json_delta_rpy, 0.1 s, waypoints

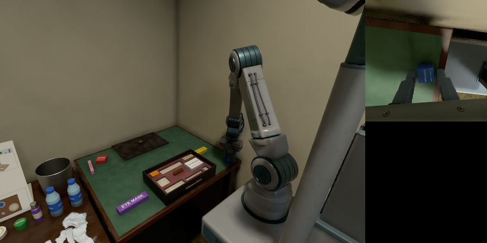R 360 -193 32, 0 0 -100, -98 -22 0, 36. Base. Camera -130 566 638, 69 -59 -41, -64 -77 2

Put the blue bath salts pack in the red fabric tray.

{"arm": {"position": {"x": 0.0, "y": 0.6, "z": -6.5}, "rotation": {"roll": 0.0, "pitch": -0.1, "yaw": 0.0}}}
